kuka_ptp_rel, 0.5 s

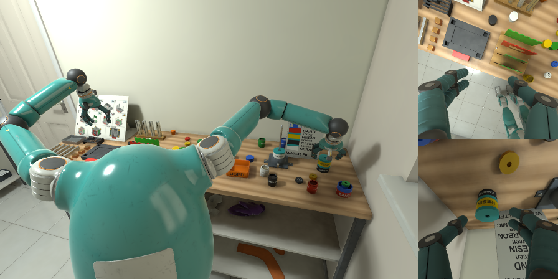R joints 102 62 118 86 110 79 -8, 246 -785 102, 43 -27 -86, 52 85 -1, 74, tips 0 -46 145, 12 45 147, -12 45 147. L joints 102 69 -56 91 -86 99 -52, 546 245 284, 25 -5 -97, -16 -99 1, 70, tips 0 44 145, 12 -43 146, -12 -43 146. Torso joints 458. Base. Camera -528 -148 708, 87 -11 -49, -16 -99 -6

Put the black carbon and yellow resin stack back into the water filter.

R: PTP_REL {A1 -2.48, A2 0.31, A3 3.83, A4 -1.43, A5 1.29, A6 -2.14, A7 -0.54}
R: GRIP(73.9)
L: PTP_REL {A1 0.03, A2 -0.05, A3 -0.02, A4 -0.03, A5 -0.02, A6 0.02, A7 0.02}
L: GRIP(70.2)
